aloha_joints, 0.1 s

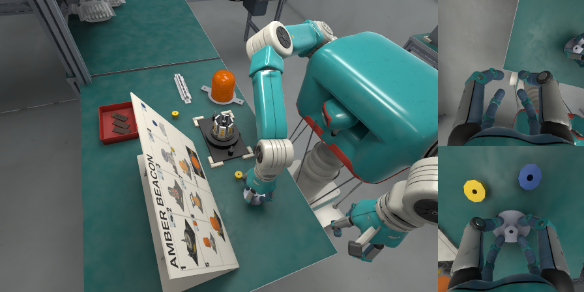R joints 120 11 -106 68 -56 66 135, 468 75 766, 0 0 -100, -42 91 0, 36, tips 0 -25 123, 24 0 123, 0 24 123, -24 0 123. L joints 94 80 -56 117 -68 103 27, 400 289 931, -1 1 -100, 81 -58 -1, 36, tips 0 25 123, 25 0 123, 0 -25 123, -25 0 123. Torso joints 255. Camera 733 271 1398, -30 -51 -81, -90 42 7
[1.645, 1.391, -0.985, 2.037, -1.181, 1.805, 0.471, 0.29, 0.000, 0.025, 0.123, 0.025, 0.000, 0.123, 0.000, -0.025, 0.123, -0.025, 0.000, 0.123, 2.099, 0.189, -1.850, 1.192, -0.985, 1.160, 2.360, 0.28, 0.000, -0.025, 0.123, 0.024, 0.000, 0.123, 0.000, 0.024, 0.123, -0.024, 0.000, 0.123, 0.255]

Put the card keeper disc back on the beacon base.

[1.645, 1.391, -0.985, 2.036, -1.181, 1.805, 0.470, 0.28, 0.000, 0.025, 0.123, 0.025, 0.000, 0.123, 0.000, -0.025, 0.123, -0.025, 0.000, 0.123, 2.096, 0.187, -1.850, 1.189, -0.985, 1.160, 2.358, 0.16, 0.000, -0.019, 0.123, 0.018, 0.000, 0.123, 0.000, 0.018, 0.123, -0.018, 0.000, 0.123, 0.255]
